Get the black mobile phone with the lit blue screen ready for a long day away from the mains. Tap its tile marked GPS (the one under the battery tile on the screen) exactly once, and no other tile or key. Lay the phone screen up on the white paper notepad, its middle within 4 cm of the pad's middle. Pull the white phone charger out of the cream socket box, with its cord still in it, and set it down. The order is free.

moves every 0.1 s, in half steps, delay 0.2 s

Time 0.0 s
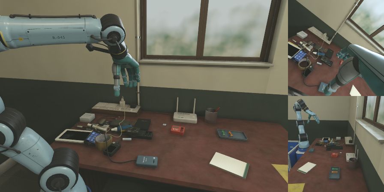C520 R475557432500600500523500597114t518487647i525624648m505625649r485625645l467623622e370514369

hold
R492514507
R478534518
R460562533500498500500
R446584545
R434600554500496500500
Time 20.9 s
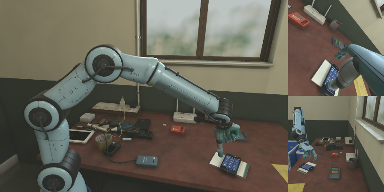C520 R586624426516599496550495586091t518503648i528612649m508612649r488548579l475547571e469524389

R404460590507464483500t500510500i500489500m500489500
R403462592506464485500t500503500i500490500m500495500
R403464592506464485500t500502500i500495500m500495500
R401466593507464483500t500499500i501500500m500499500
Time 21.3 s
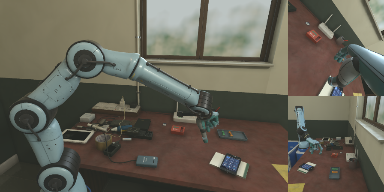C520 R571617441526596504531488594065t518516648i528599649m508598649r488548579l475547571e454521391

R402470591507462483500t501509499i500497500m500495499r500500498l500500498
R400474590507462483500t500501500i500498500m500498500r500500499l500499500
R400478590509462484500t500503500i500497500m500498500
R399482592509462484500t500497500i500499500m500500501r500500501l500500501
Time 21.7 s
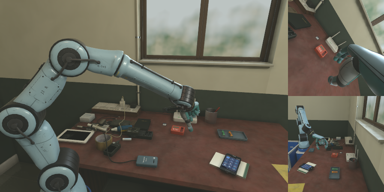C520 R555612457534593513509483598057t518520648i528595649m508594648r488548578l475547570e442520391

R399486592509460484500
R397490591507460483500
R397490591508460482500i500501500l501500500
R397492591508460482500
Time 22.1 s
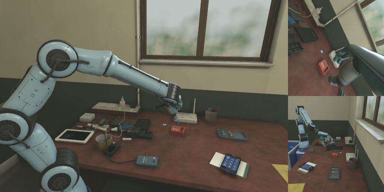C520 R538609473539589524486480597058t518518648i528593649m508593649r488548579l474546571e433520390

R398492589508460482500
R398492589507460483500
R398492589507460483500
R397494591507458483500
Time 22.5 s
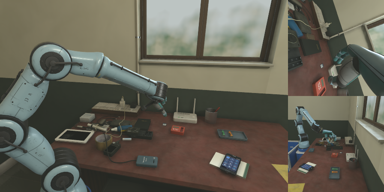C520 R521607488542583537462479590058t518517648i528594649m508593649r488548579l475546571e427522389

R399494592510458483500
R399494592510458483500e505506512
R400492590510460483500
R400494590507460483500
